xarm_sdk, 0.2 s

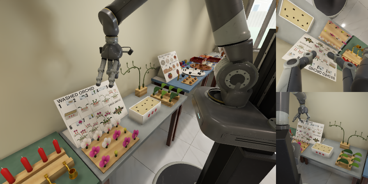R 573 -100 369, 0 0 -100, 0 100 0, 34, tips 0 -30 176, 30 125 157, 0 27 178, -30 125 157. Base. Camera 329 527 642, 15 -86 -48, -98 -19 3
arm.set_servo_cartesian([572.8, -99.5, 369.0, -180.0, 0.0, -180.0])
arm.set_gripper_position(190)
arm.move_thumb(0.0, -29.9, 176.3)
arm.move_index(30.3, 124.8, 156.7)
arm.move_middle(0.0, 27.4, 178.1)
arm.move_ring(-30.3, 124.8, 156.7)
base.move(0.0, 0.0, 0.0)

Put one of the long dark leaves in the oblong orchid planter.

arm.set_servo_cartesian([573.1, -100.5, 368.9, -180.0, 0.0, -180.0])
arm.set_gripper_position(191)
arm.move_thumb(0.0, -29.8, 176.4)
arm.move_index(30.3, 124.6, 157.1)
arm.move_middle(0.0, 27.8, 178.2)
arm.move_ring(-30.3, 124.6, 157.1)
base.move(0.0, 0.0, -6.9)
